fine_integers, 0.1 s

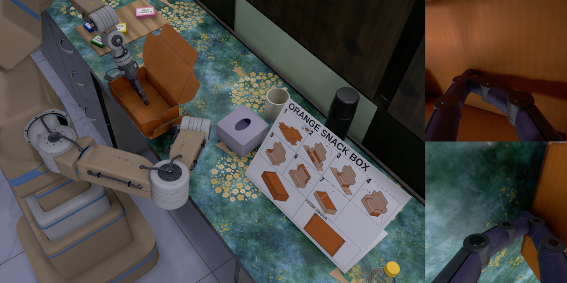R 393 -233 835, 7 59 -80, -5 80 59, 0, tips 0 27 136, 0 33 156. L 393 21 815, 9 -41 -91, 4 91 -41, 0, tips 0 -22 138, 0 -29 157. Base. Camera -32 -1018 2006, 35 49 -80, 81 -58 0
39297,-23300,83463,-353,29044,9575,0,0,2674,13645,0,3297,15565,39297,2119,81540,360,29732,-6355,0,0,-2243,13821,0,-2950,15700,0,0,0

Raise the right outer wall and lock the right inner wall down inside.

39350,-21097,83987,-376,29063,9574,0,0,3111,13226,0,2126,15504,39235,2404,80516,327,29866,-5824,0,0,-3239,12953,0,897,14729,-5,1,2
